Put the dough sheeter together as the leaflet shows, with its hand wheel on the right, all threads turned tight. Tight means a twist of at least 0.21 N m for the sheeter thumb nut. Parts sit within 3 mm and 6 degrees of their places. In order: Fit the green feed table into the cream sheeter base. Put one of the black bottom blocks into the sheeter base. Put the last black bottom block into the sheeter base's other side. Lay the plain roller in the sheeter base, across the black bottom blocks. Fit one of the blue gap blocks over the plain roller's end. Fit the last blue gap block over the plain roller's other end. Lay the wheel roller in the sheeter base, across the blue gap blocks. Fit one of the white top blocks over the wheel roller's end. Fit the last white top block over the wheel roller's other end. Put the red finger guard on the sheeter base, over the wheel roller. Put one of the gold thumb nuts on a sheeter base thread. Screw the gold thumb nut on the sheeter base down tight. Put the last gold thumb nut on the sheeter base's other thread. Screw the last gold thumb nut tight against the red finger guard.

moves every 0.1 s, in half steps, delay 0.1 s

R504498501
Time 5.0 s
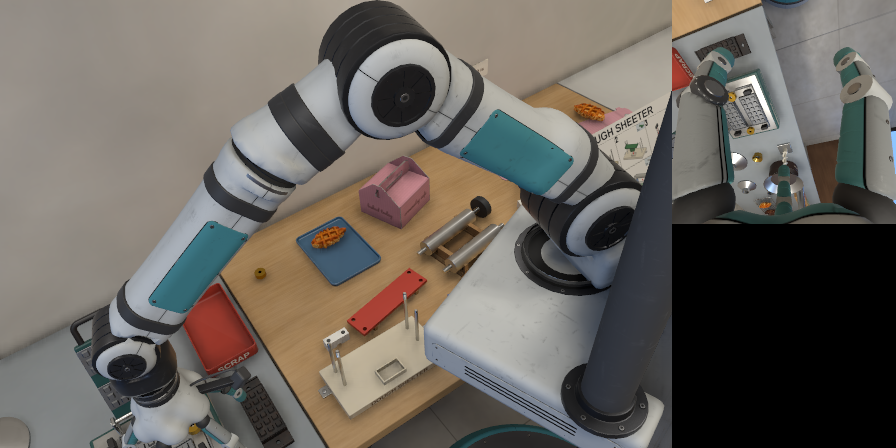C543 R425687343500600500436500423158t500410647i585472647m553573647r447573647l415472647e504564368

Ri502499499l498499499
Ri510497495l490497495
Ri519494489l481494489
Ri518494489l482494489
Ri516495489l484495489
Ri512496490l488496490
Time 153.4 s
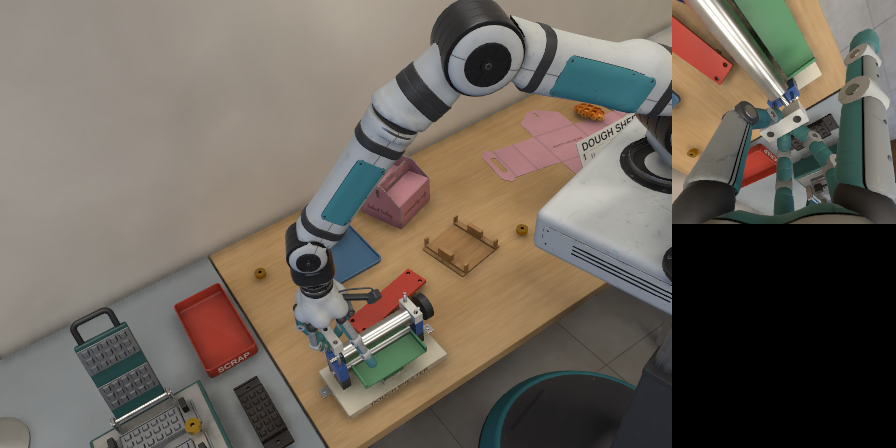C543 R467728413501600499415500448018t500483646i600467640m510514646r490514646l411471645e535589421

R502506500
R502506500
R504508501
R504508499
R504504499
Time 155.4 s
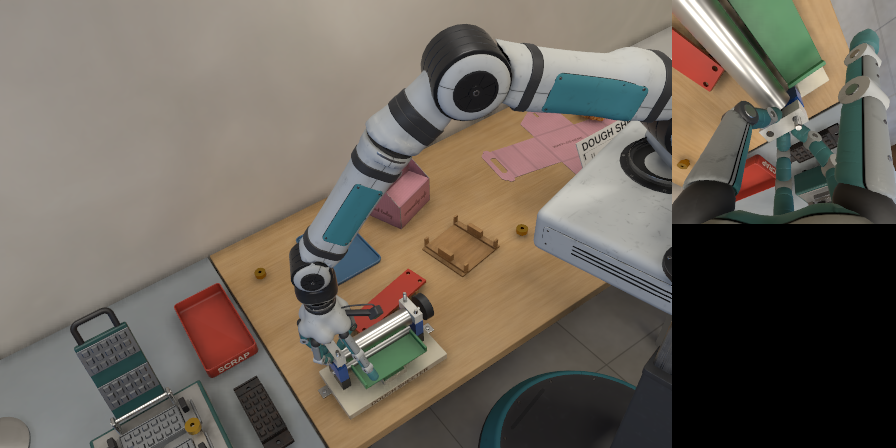C543 R467739412501600500415501448018t500482646i600467640m510513645r490513646l411471645e531597420

Rt500499500r500501500
Rm501500500
Rt500500499m501500499r499500499
Rt500499500i501500499m501501500r499501500l498499499
Rt500497499m503503500r497503500
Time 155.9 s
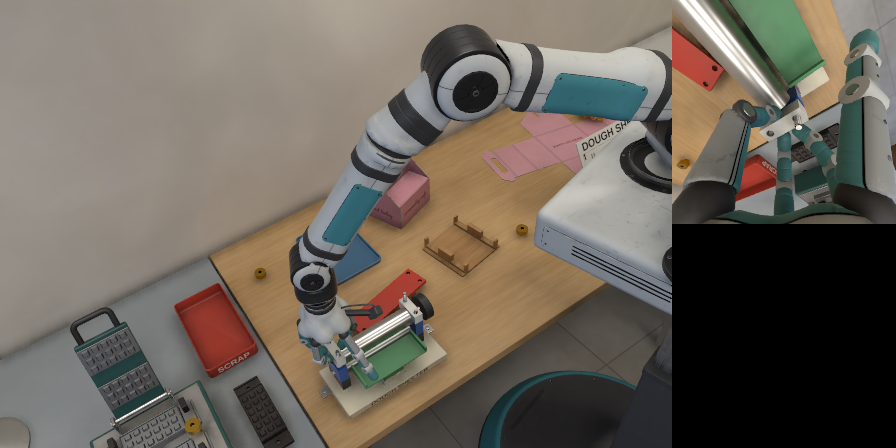C543 R467739413501600500415501448022t500480647i599467640m511515646r490515646l411471645e531597420

Rt500497499m503503500
Ri504499497m502502500l497499498
Rt500499500i508497494l489496494
Rm500501501l487496492
Ri513496490r500501501l484495489
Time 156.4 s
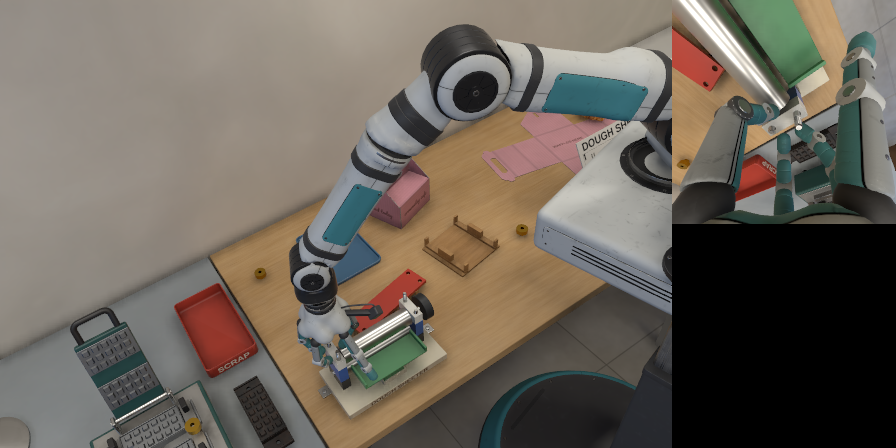C543 R467739413501600500415501448028t500477646i600467640m513517646r487518646l401468640e531597420

Ri509497493l487496491
Rl490497493
Ri504499496
R502482500t500496501i504499496m502503500r497503500l498499498
R502458500t500493501m504506500r495506500
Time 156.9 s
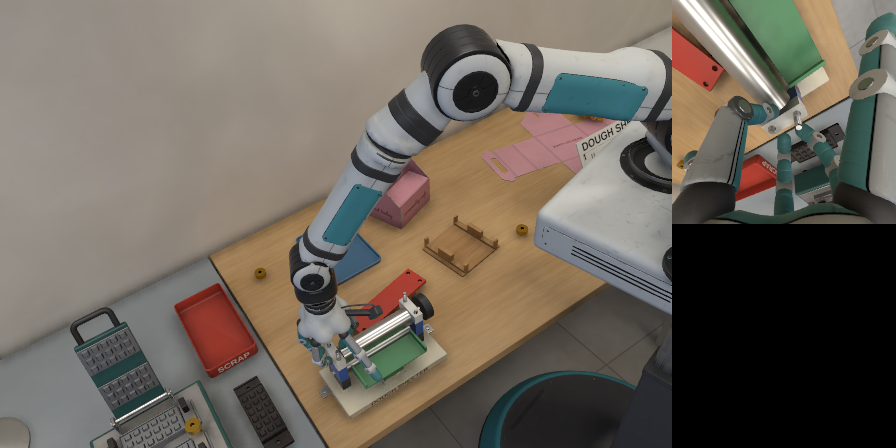C543 R467738413501600500415501448030t500477646i610464632m514518647r487519647l388464631e531596420

R509442514500494500500t500490500i503499497m506509500r494508500
R520442539500480500500t500489500m507510500r493510500l498499498
R528460559500464500500t500488500m507510500r493510500
R531486566500448500500t500488500m507510500r493510500
R532506564500440500500t500488500m507510500r493510500l499500499
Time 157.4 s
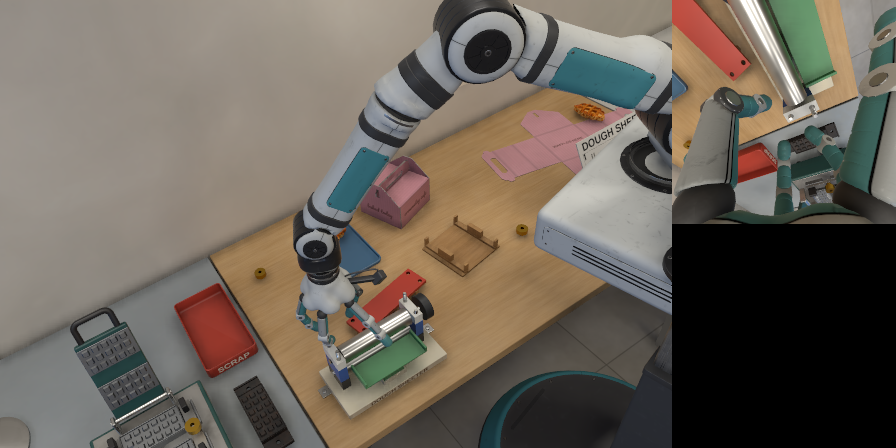C543 R471727423501600500430500428062t500460647i612463629m523531646r477531647l387463629e536585426

R532512564500438500500t500491500m506508500r494508500
R532516564500438500500
R532518564500438500500
R532520564500438500500
R532522562500438500500l498499498
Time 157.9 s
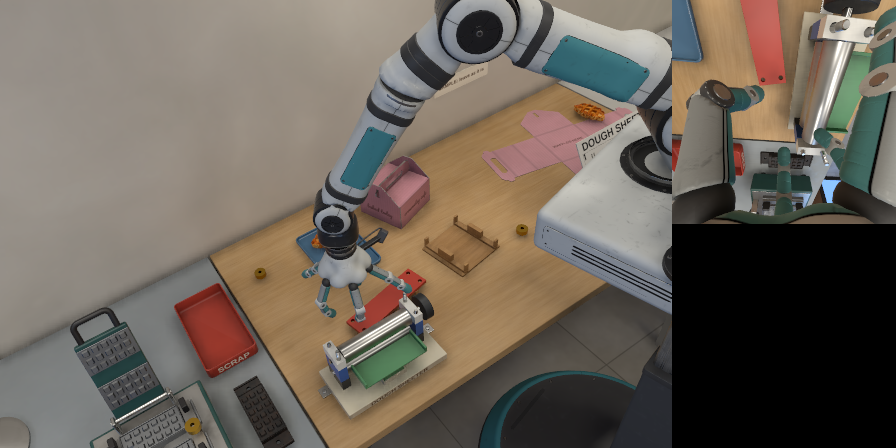C543 R479732441501600500481500402081t500451647i612463629m528539647r471539647l389464631e536585436

R533526558500438500500
R536532554500438500500
R539536549500438502500l499500499
R542540544500438502500
R545544540502438500500
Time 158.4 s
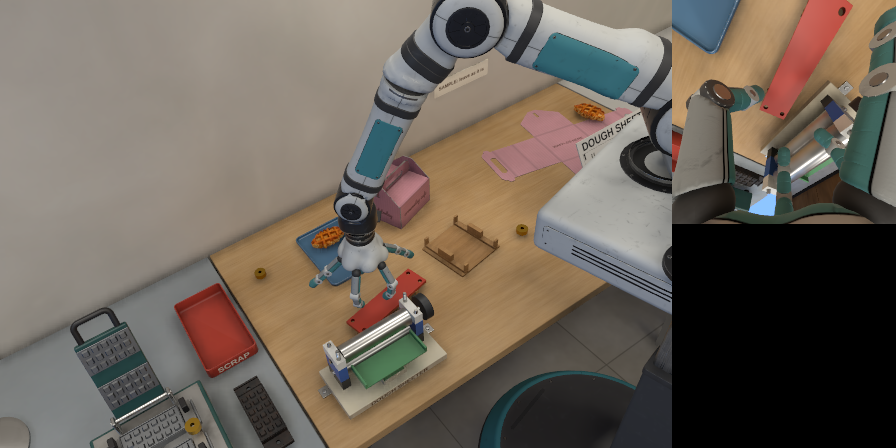C543 R488741455500600499538499408081t500451647i612463629m528539647r471539647l388464630e536589446

R547546537502440500500
R544544532500454500500
R537536526500472500500l498499498
R527526518500488500500
R513510507
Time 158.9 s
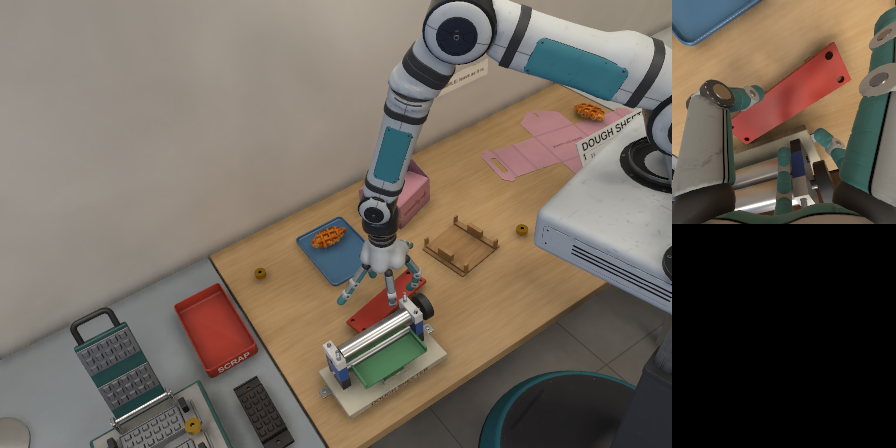C543 R498752463501600499568499427081t500451647i612463629m528539647r471539647l388464630e535595452

Rl499500499
hold
hold
R502526500502500502500
R502554500
R504558499
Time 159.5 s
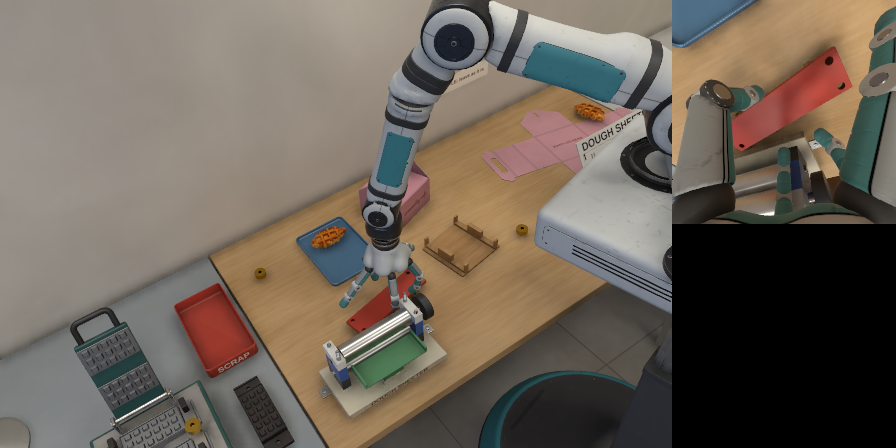C543 R499759463500600500568500427081t500451647i612463629m528539647r471539647l387464629e533600453

R502544500
R502524500
hold
hold
hold
hold
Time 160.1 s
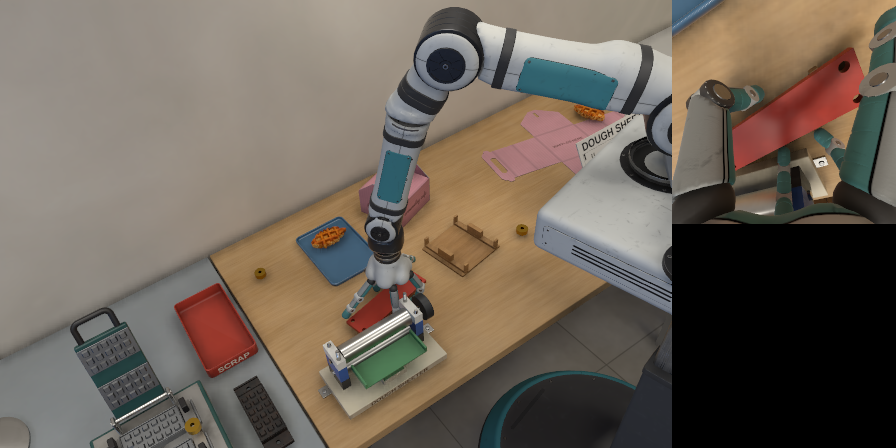C543 R498765463500600500568500427081t500451647i612463629m528539647r471539647l387464629e531606453

Rt500502500m499499500r501498500
Rt500506500m497496500r503495500
Rt500509500m495493500r505493500
Rt500511500m494491500r507491500
Rm493490500r507491500
Rt500505498i499500501m498497499r503496498l501500501
Rt500510495i496501504m496494497r505493496l504501504
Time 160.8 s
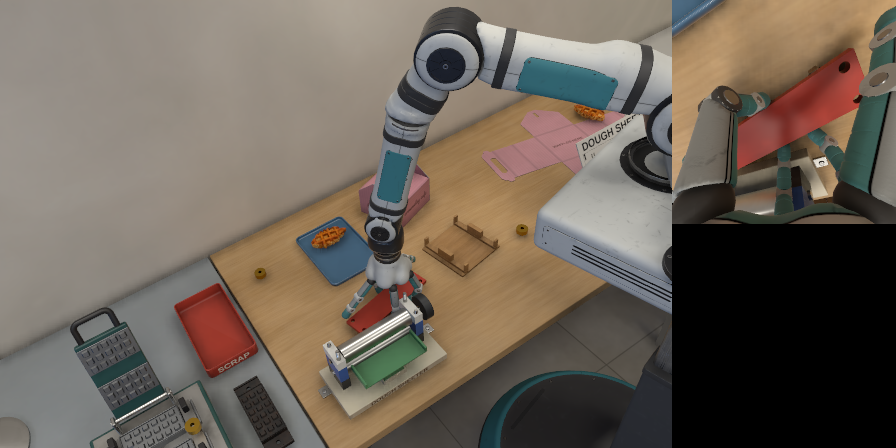C543 R498765463500600500568500427062t500461647i612463629m523531647r477531647l387463629e531606453

Rt500517493i494502505m493490495r508489495l506502505
Rt500518493i494502505m492489495r508488495l507502506
Ri494502505m492488495r507487495l506502505
Rt500517494i494502505l506502505
Ri494502504m493488496r507486495l506502505
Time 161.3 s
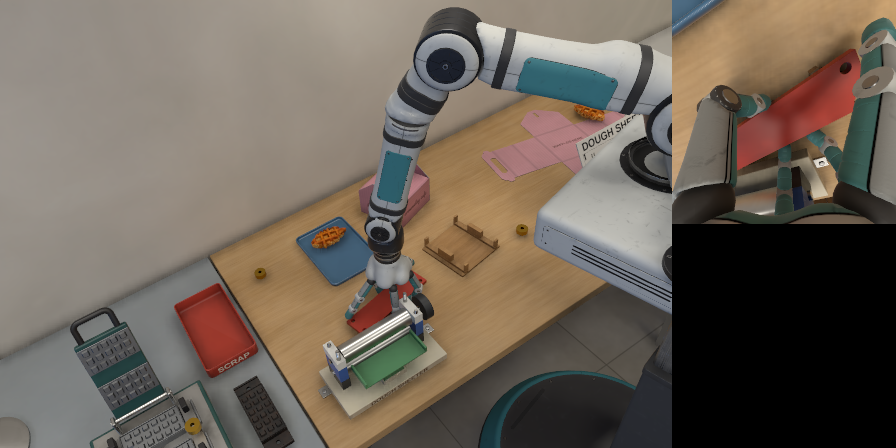C543 R498765463500600500568500427059t500463646i605466636m522531646r478531646l395466636e531606453

Ri494502504m494488496l506502505
Ri503499497l495498496
Ri503499497
Ri503499497l496499497
Ri505499496l496499497
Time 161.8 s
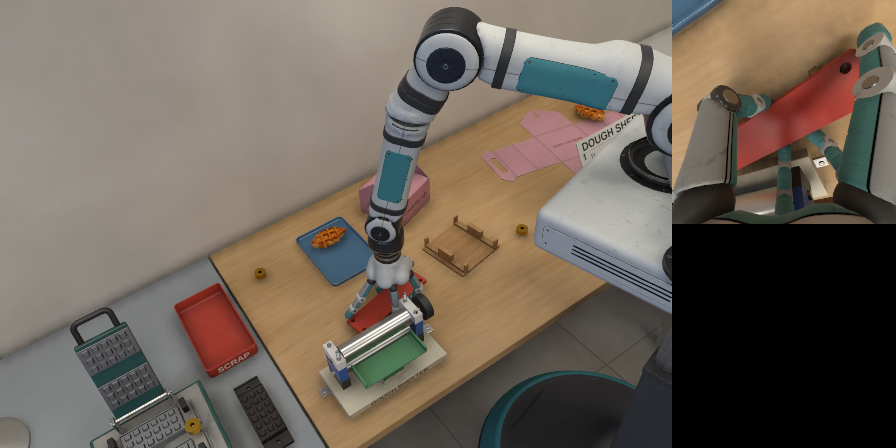C543 R498765463500600500568500427059t500463646i604466636m522531646r479531646l392465634e531606453

Ri506498495
Ri507498494
hold
hold
hold
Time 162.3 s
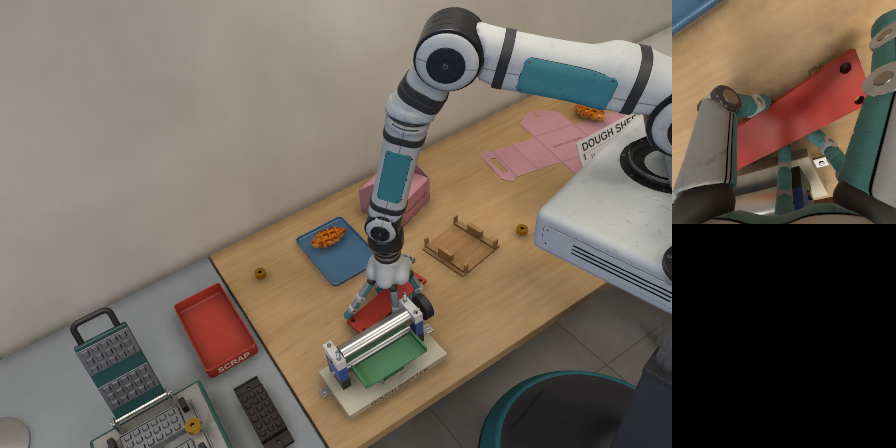C543 R498765463500600500568500427059t500463646i612464629m522531646r479531646l391465633e531606453

hold
R498470500
R488442498500502500500
R468420489500506500500
R454412476500512500500
R459406451500516500500
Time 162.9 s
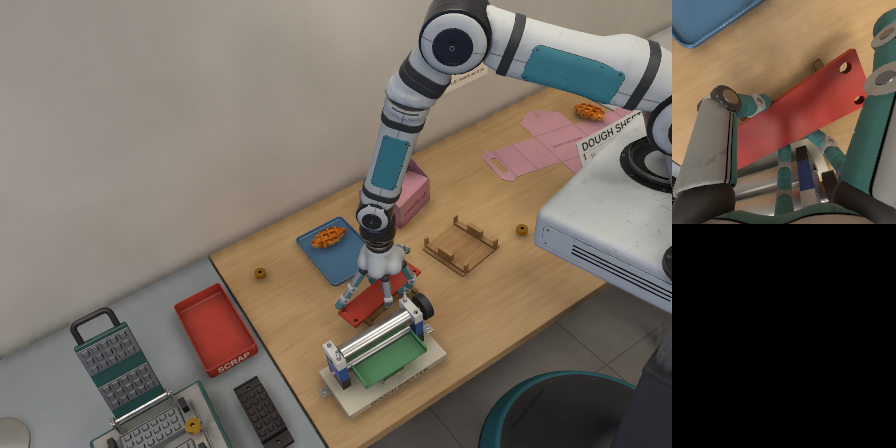C543 R492750460500600500564500423059t500463646i612464629m522531646r479531646l391465633e534595450

R476406428498516500500
R495410409498516500500
R506416403498516500500
R512432404500512500500
R511448410500508500500
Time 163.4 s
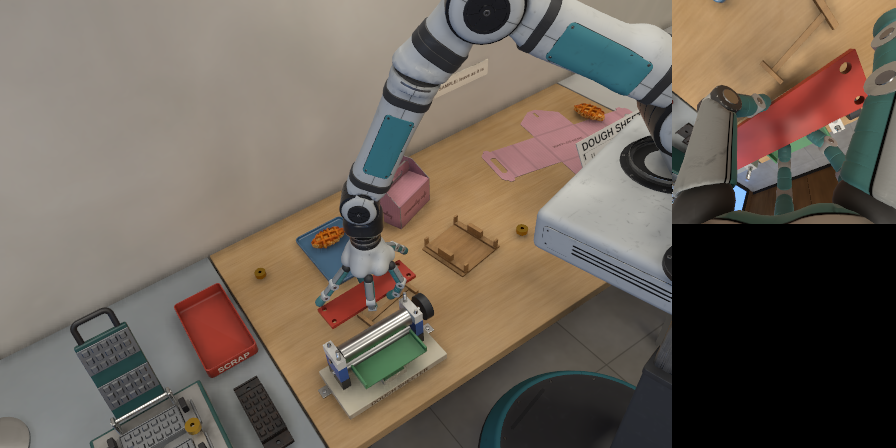C543 R490728437500600500553500415059t500463646i612464629m522531646r479531646l391465633e541577434

R509464428
R507474448
R506484473
hold
R504498501498500500500
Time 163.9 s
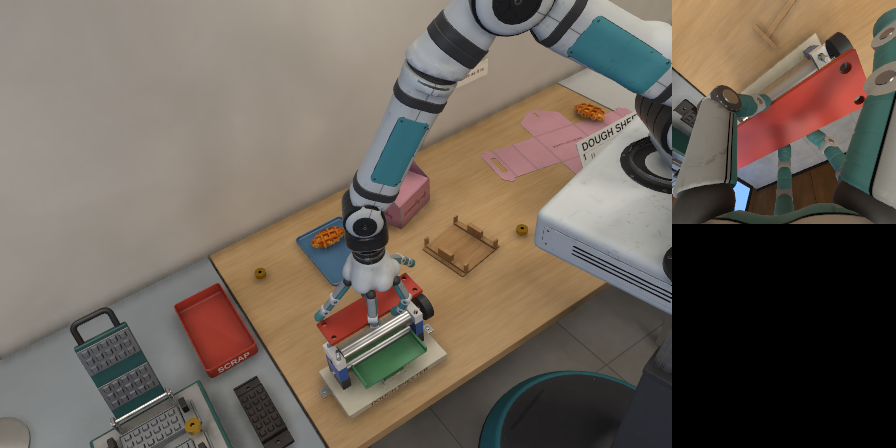C543 R491722425500600500551500414059t500463646i612464629m522531646r479531646l391465633e544572427

hold
hold
R502516502
R502534502500500502500
R502538502
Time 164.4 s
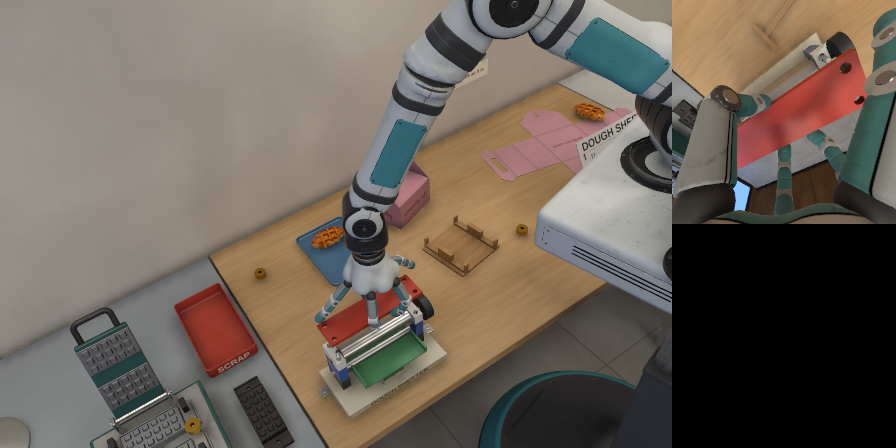C543 R491726426500600499551499414059t500463646i612464629m522531646r479531646l391465633e542575427

R502530502500500502500
R502516500
R504504501
hold
hold
R502500498
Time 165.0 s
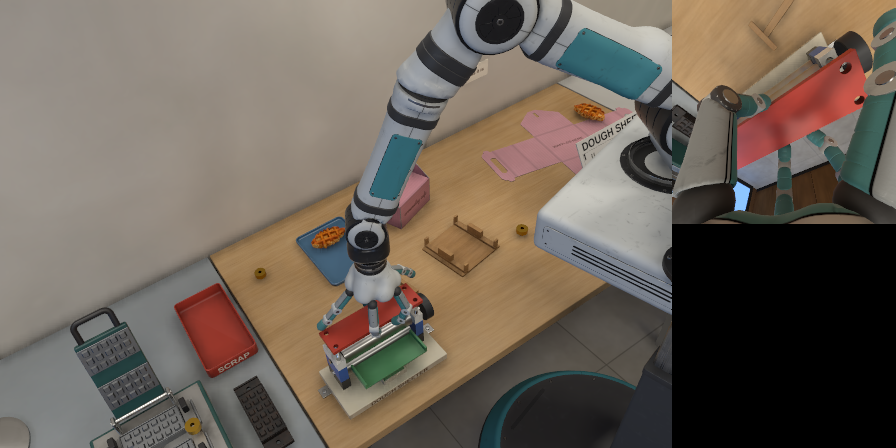C543 R491731426499600499551500414059t500463646i612464629m522531646r479531646l391465633e540578428

R502504498
R504506499502500502500
R504508501
R504508501
R502508500
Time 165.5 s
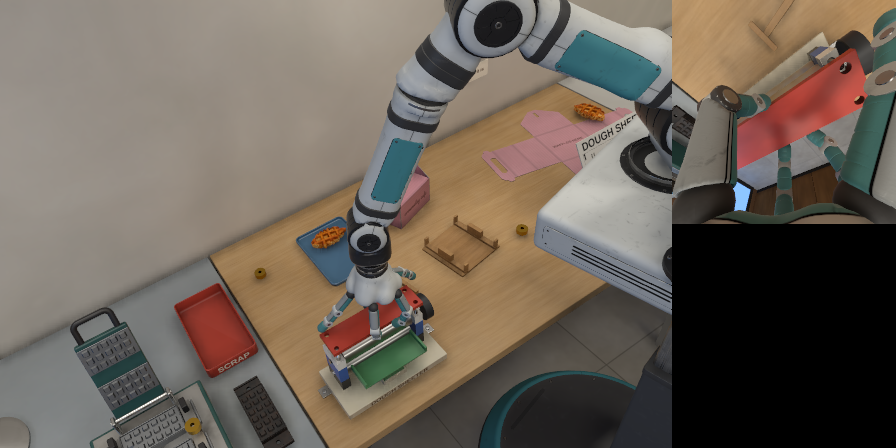C543 R491733426499600500551501414059t500463646i612464629m522531646r479531646l391465633e539580427

R502508500
R504508501
R504508501
R502508498
R502508498
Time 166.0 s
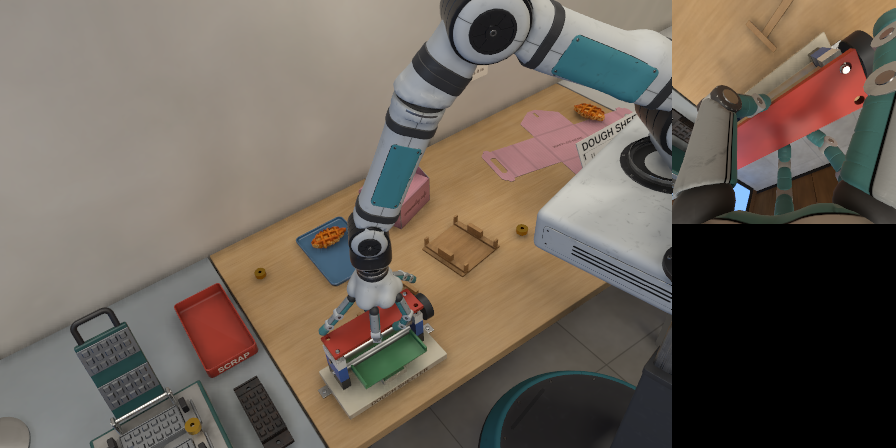C543 R491736426499600500551501414059t500463646i612464629m522531646r479531646l391465633e538582427

R502508500
R502508500
R502508500
R502506500
hold
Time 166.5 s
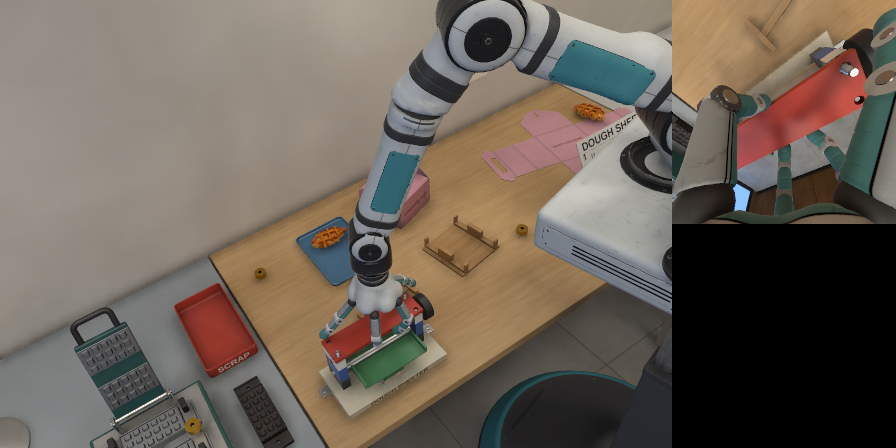C543 R491739426499600500551501414059t500463646i612464629m522531646r479531646l391465633e536585427

hold
Rt500513495m495491497r505490496
Rt500504499m498497499r502496499l499500500
Rt500499500m500501500r500501500
hold
Rm501501500r500501500l500500501
Rt500499500r499500500l502500502
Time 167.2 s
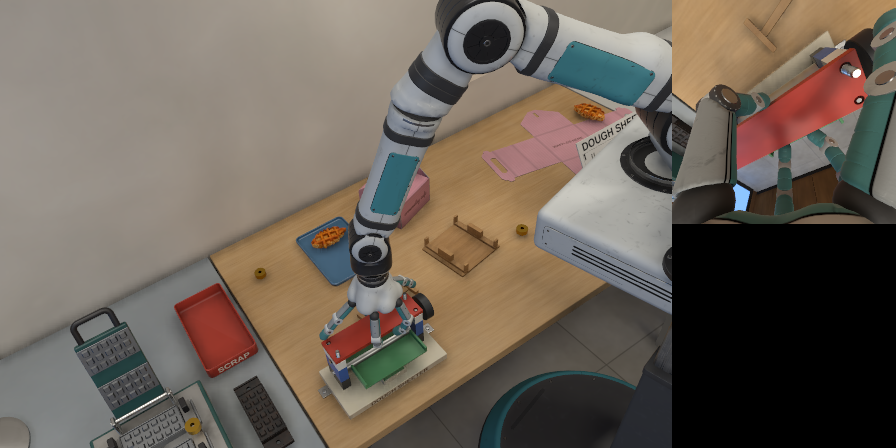C543 R491739426499600500551501414063t500461646i612464629m522533646r478533646l391465633e536585427

Rt500497500m502502500r498502500l501500501
Rt500494500m504504500r495505500l499499499
Ri501500500l496499497
Ri500500501r497503500l496499496
Ri500500501l496499497
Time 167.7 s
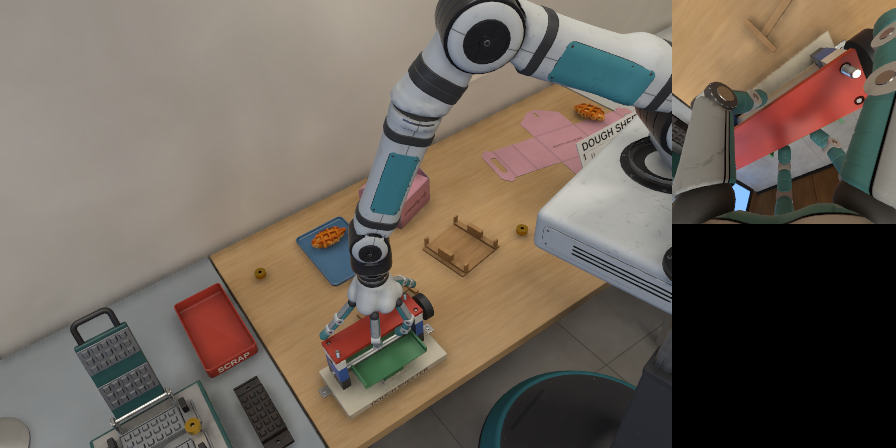C543 R491739426499600500551501414074t500455646i612464629m526536646r474537646l391464633e536585427

Ri500499500l496499496
Ri501500500
Rl498499498
hold
R504494499
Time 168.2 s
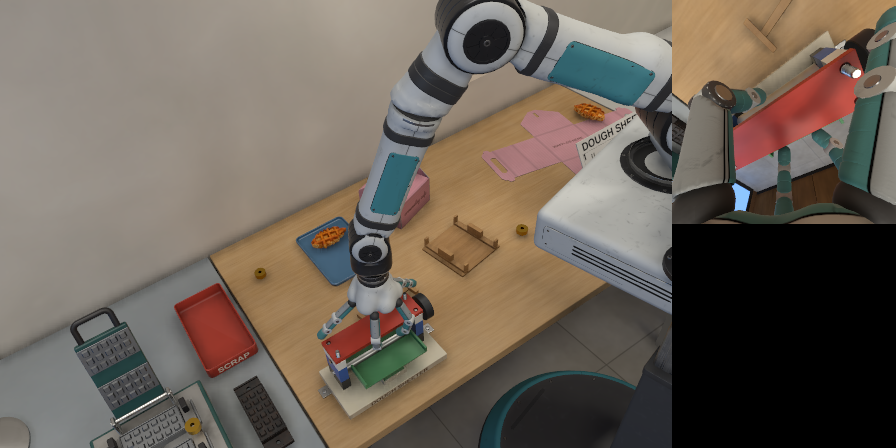C543 R491739426499600500551501414075t500454646i613464629m526537646r473537646l387463629e536585427

R504472499
R505446505
R522438531500506500500
R547446559500518500500
R563466579500536500500
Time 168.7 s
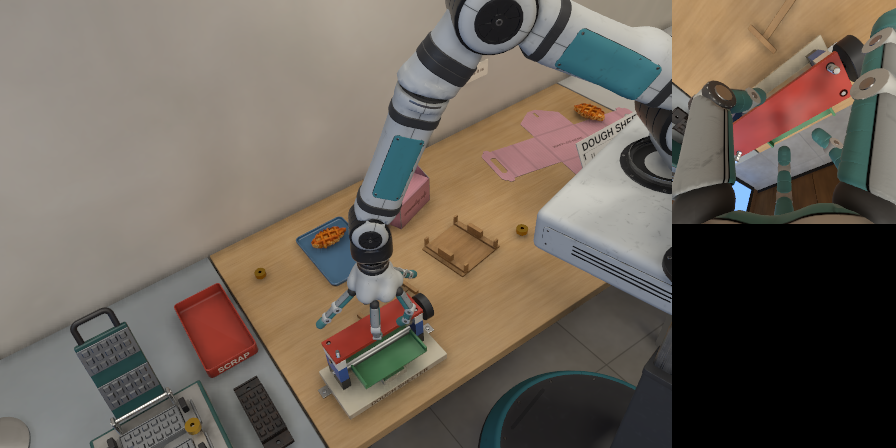C543 R494729430499600500548501412075t500454646i612464630m526537646r473537646l387463629e543574431

R567484588500552500500
R567494588500560498500m501500500
R564498583500562498500
R563500579500564498500
R565502579500564498500
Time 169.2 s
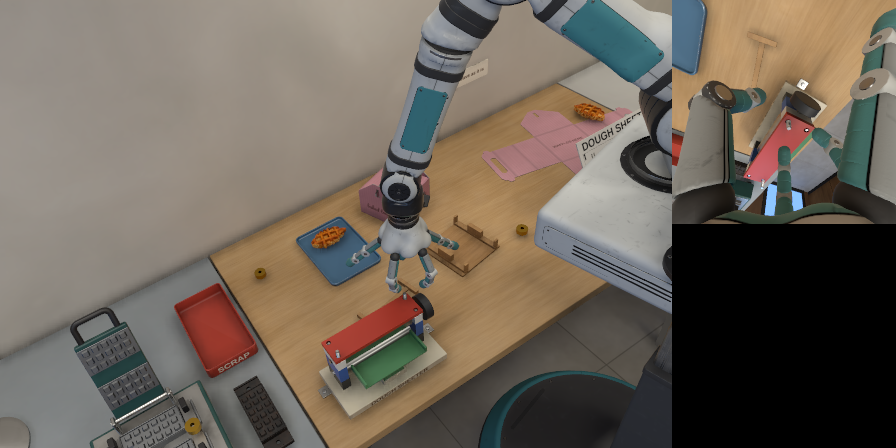C543 R511726453499600500500500400075t500454646i612464630m527537646r473537646l387463629e550569446

R565504581500564500500
R565504581502564500500
R563504581502562498500
R563504579500562498500
R565506579500564500500
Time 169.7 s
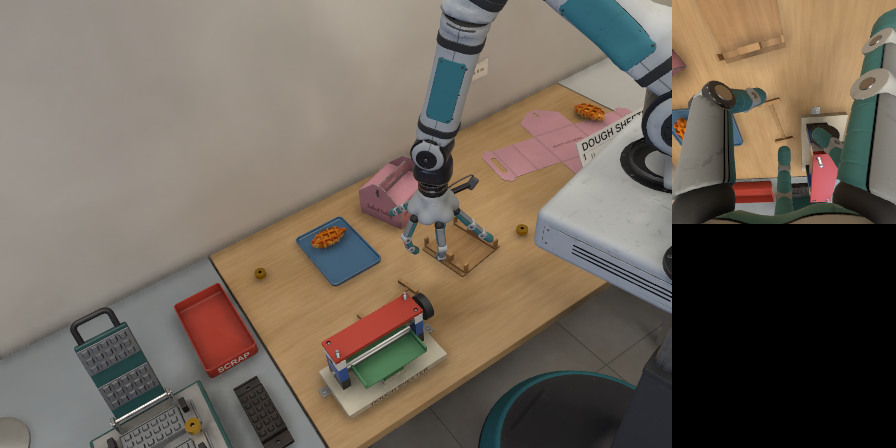C543 R527728475500600500443500418075t500454646i612464630m527537646r473537646l387463629e557568462

R567508578500564500500
R570510574500562498500
R571514572500562498500
R574522565502564498500
R580530558502564500500
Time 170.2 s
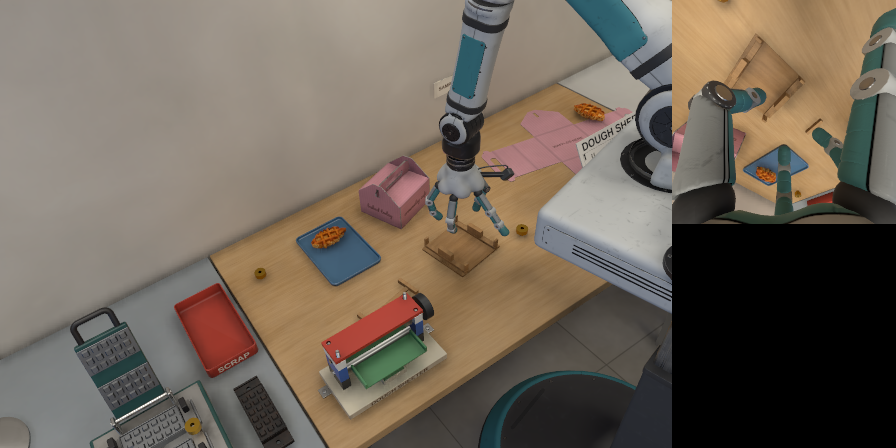C543 R546731495500600500407500464075t500454646i612464630m527537646r473537646l387463629e566571478

R584536546500564500500
R586540539500564500500
R587546533500562498500
R588548529500560498500
R587550524502550500500
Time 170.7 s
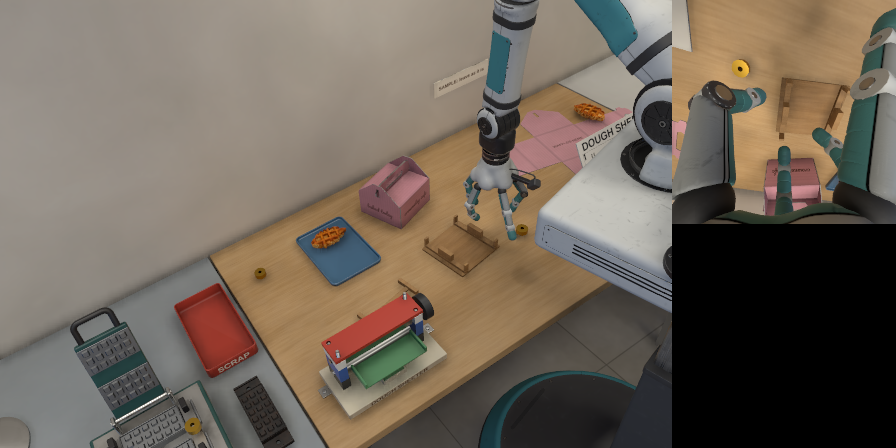C543 R568742506501600499403501523075t500454646i612464630m527537646r473537646l387463629e577580495

R584548520502538500500
R568538514500522500500
R550526513500510500500
R527514506
hold
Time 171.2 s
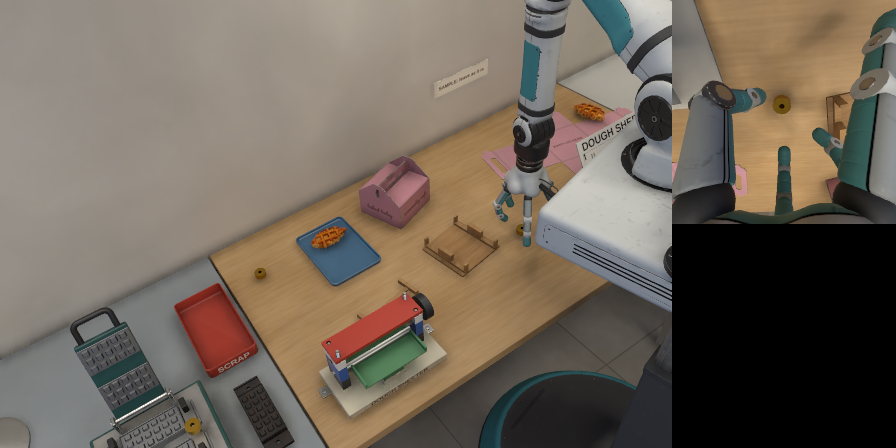C543 R586753511500600499412500547075t500454646i612464630m527537646r473537646l387463629e589589505

hold
hold
hold
hold
hold
